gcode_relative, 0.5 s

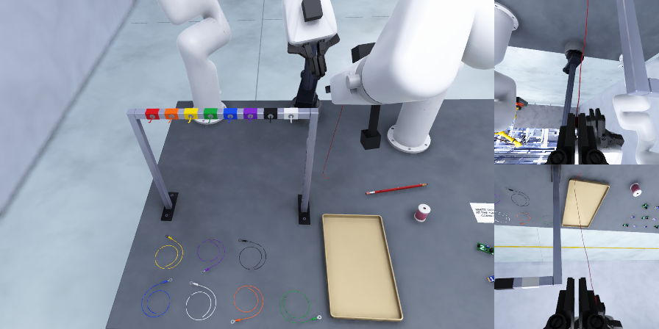R 291 47 380, 61 33 -72, -40 91 9, 4. L 377 116 396, -72 -25 -65, 36 -93 -4, 3. Camera 938 98 796, -63 -22 -75, -26 96 -6

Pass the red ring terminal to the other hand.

T1 G91 G1 X-25.9 Y-60.3 Z-1.8 A0.0 B0.0 C0.0 S33.0
T2 G91 G1 X65.2 Y54.2 Z-2.3 A0.8 B-17.5 C-8.7 S1.2
